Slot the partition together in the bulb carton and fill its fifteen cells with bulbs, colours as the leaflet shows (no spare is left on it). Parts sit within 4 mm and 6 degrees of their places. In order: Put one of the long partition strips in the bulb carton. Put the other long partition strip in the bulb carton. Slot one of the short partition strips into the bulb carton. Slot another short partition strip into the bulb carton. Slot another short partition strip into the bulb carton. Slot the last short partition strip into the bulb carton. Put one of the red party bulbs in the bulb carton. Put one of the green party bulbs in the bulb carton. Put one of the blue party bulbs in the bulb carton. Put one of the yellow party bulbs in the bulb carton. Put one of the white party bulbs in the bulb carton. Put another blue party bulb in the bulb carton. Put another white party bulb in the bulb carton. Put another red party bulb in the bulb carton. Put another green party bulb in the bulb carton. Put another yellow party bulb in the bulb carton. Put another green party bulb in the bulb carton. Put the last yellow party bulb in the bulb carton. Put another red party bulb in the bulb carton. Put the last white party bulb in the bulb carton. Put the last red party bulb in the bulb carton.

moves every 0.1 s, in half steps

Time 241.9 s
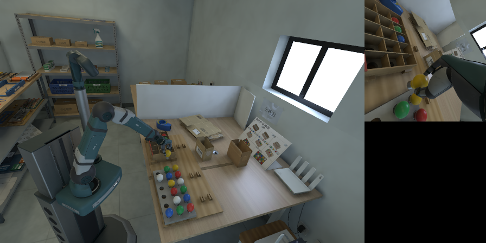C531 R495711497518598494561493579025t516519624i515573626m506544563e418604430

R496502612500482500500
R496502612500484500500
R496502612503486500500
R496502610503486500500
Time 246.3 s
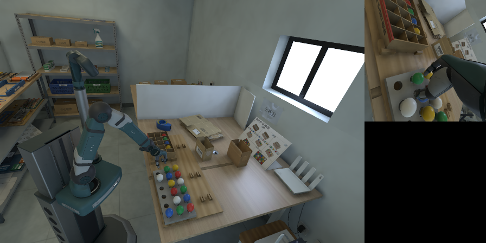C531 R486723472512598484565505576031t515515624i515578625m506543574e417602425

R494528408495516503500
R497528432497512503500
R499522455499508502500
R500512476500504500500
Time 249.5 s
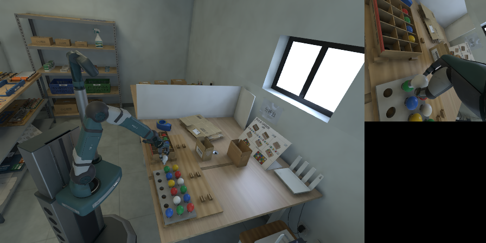C531 R491711483512598482559507580025t515519624i515573626m506544563e414601424

R522502613500484500500
R520500615501486498500
R519500613503486500500
R519502611501488498500
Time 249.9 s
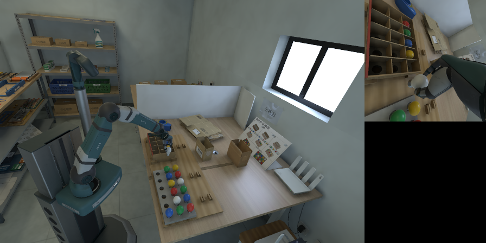C531 R496711507513598484550508586025t515519624i515573626m506544563e423607436

R520506603501488498500
R515518584501492498500
R509532557501494498500
R504538529
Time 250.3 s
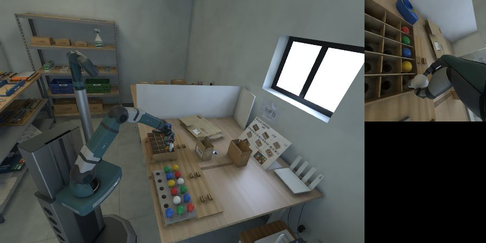C531 R499716522515598484545508589025t515519624i515573626m506544563e429616447

R501536511
R499522502
hold
hold
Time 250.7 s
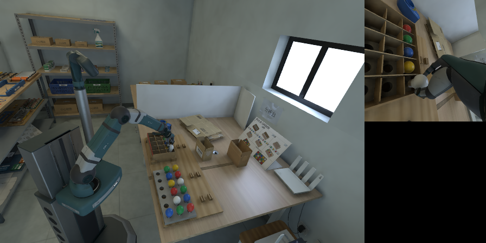C531 R499720523515598485545507589025t515519624i515573626m506544563e431618449

hold
R500512500
R500524500
R502534501
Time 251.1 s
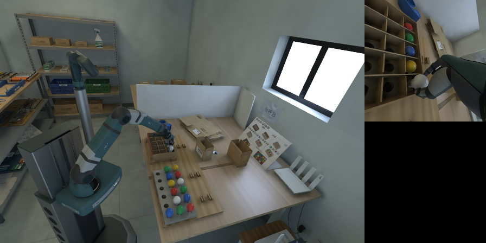C531 R499723523515598485545507589025t515519624i515573626m506544563e431619450

R502536501
R500530500
R498520499
R498510499
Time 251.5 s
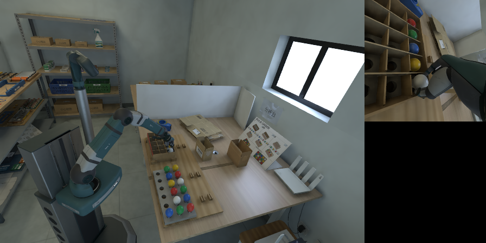C531 R499729523515598485545507589025t515519624i515573626m506544563e433622452

hold
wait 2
R500498500t500504499i500496499
R500496500t500499500i500499500
Rt500498500i500502500
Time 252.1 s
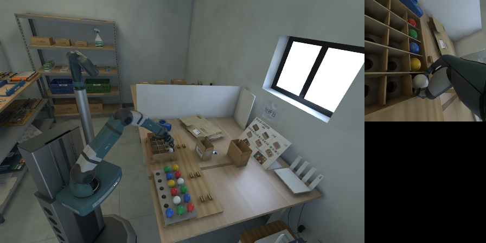C531 R499729523515598485545507589026t515518624i515574626m506544563e433622452

R500496500t500496500i500504500
R501496498
R500492497t499499500i500501500
R501480496t499496500i500504500
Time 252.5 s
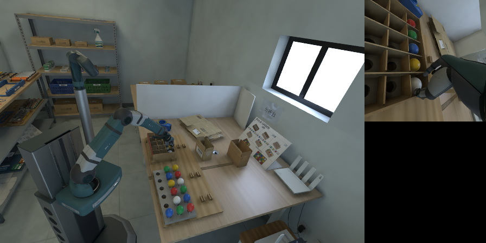C531 R499728523515598485545507589028t516517624i515576626m506544563e433621452

R499470489502502501500t499496500i500504500
R501468464504510501500m500500501
R502472436506516502500t499500500i500501500m500499505
R503484413509524502500t500501500m500500506
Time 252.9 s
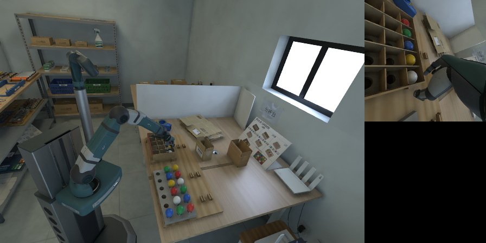C531 R499721513513598487553504585033t515514624i516579626m506544566e430616446

R504494403510530503500i500499500m500500506
R505500402512532505500t500501500m500500506
R505502405513532503500m500500505
R505502407513532503500
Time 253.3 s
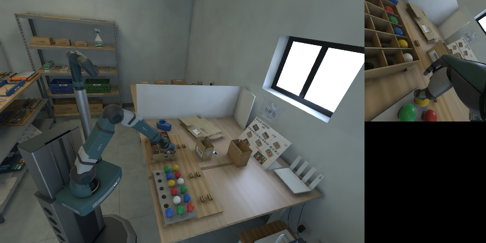C531 R499722494508599494571498571031t515515624i516579626m506544573e427609436

R505502407513534503500
R504506406513534503500m500500501
R504510406512532502500
R505520407509530502500
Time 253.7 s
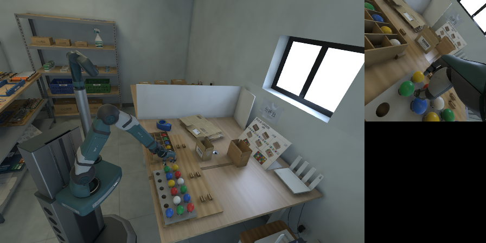C531 R500723478506600502584494554031t515515624i516579626m506544574e425606428

R505528415507526501500
R503526434504518501500
R502520454500510500500
R502512476
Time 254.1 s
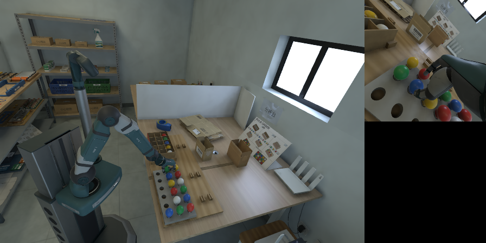C531 R500728463506600505591493541031t515515624i516579626m506544574e426605424

R503504490500502500500
hold
hold
R500514500
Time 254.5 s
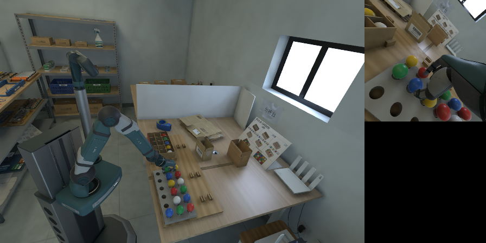C531 R500728463506600505591493540031t515515624i516579626m506544574e427606424

R500528500t500505500i499495500
R500534500
R500530500i500495500
R500518500t500504500i500494500
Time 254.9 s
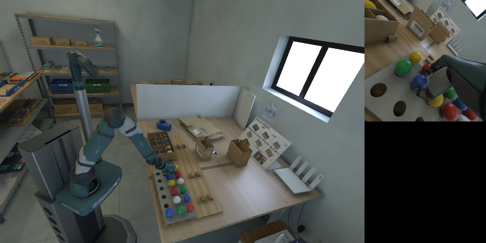C531 R500735463506600505591493540026t515519624i515575626m506544574e431608426

Rt500499500i500498500
Rt501504500i501494499m500500499
Rt501508499i501491498m500500497
hold
R498502499t501510499m500500497
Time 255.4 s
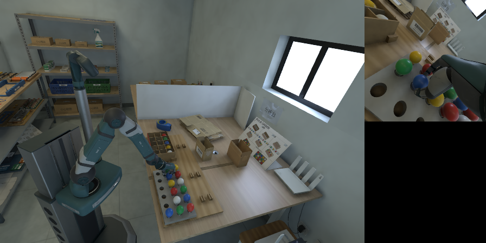C531 R500735463506600505591493540025t515518624i515572625m507544572e432609427

R498500499t500509499m500500497
R500484500m500500497
R500464500m500500497
R500434500
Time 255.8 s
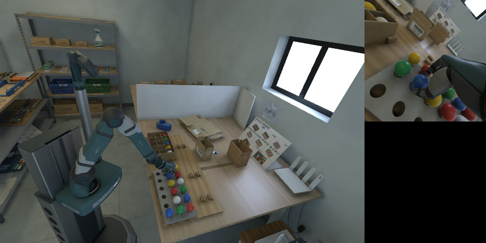C531 R500732463506600505591493540025t515519625i515573625m507544568e429607425

R499416502m500500497
R495414512500496500500
R491428526499492502500
R483450557499486502500m500500497
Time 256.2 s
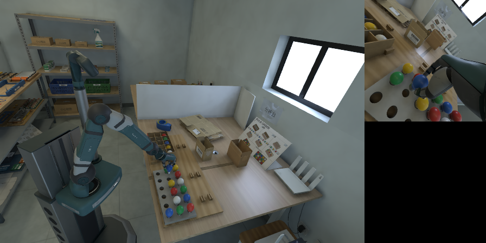C531 R499715465506600504590493543025t515519625i515573625m507544566e417601420

R475472584500480500500
R471488602500478500500
R468496609500476500500m500501499
R465500612500476500500
